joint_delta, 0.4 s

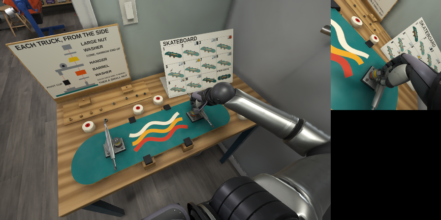R joints 146 102 31 123 -119 -61 34, 436 -324 124, -1 1 -100, 100 -5 -1, 15, tips 13 19 104, 13 59 106, 6 36 62, -8 34 55. Torso joints 789. Base. Head -25 52. Camera 118 -35 635, 56 -26 -79, -42 -91 0

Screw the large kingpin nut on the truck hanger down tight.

R492514518481555526380501t500500500i500501500m500500500r500500500 B500500500
